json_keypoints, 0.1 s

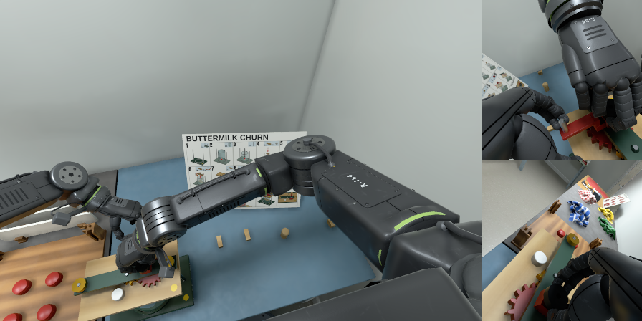R 317 169 241, -1 -2 -100, 6 100 -2, 20, tips 9 24 104, 20 58 105, 5 56 105, -8 34 53, -17 33 47. L 388 186 245, -47 1 -88, 1 100 0, 40, tips 12 -13 104, 20 -65 106, 6 -66 105, -8 -33 55, -18 -33 50. Base. Camera 128 -18 810, 60 -15 -79, -25 -97 0
{"right": {"points": [317.8, 170.6, 360.6, 315.8, 148.5, 240.9, 318.0, 188.8, 240.2], "thumb": [9.3, 24.0, 103.6], "index": [20.3, 57.9, 105.1], "middle": [5.3, 56.2, 104.8], "ring": [-8.0, 34.0, 52.6], "little": [-17.2, 32.7, 47.2]}, "left": {"points": [444.0, 185.1, 350.9, 388.1, 215.8, 245.0, 387.5, 155.9, 244.9], "thumb": [12.5, -13.1, 104.4], "index": [19.9, -65.3, 105.5], "middle": [5.5, -65.9, 105.3], "ring": [-8.4, -33.5, 55.1], "little": [-18.3, -32.6, 49.5]}, "base": [0.0, 0.0, 0.000]}

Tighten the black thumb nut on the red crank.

{"right": {"points": [318.2, 170.6, 362.0, 310.9, 160.0, 242.0, 325.6, 181.2, 242.0], "thumb": [14.5, 37.9, 99.8], "index": [19.0, 49.7, 103.3], "middle": [4.8, 49.1, 102.5], "ring": [-8.0, 34.1, 51.4], "little": [-17.2, 32.7, 45.2]}, "left": {"points": [443.8, 185.6, 350.5, 387.9, 216.3, 244.6, 387.3, 156.4, 244.4], "thumb": [12.5, -13.0, 104.4], "index": [19.8, -65.2, 105.5], "middle": [5.1, -65.9, 105.4], "little": [-18.0, -32.7, 49.3]}, "base": [0.0, -0.1, 0.000]}
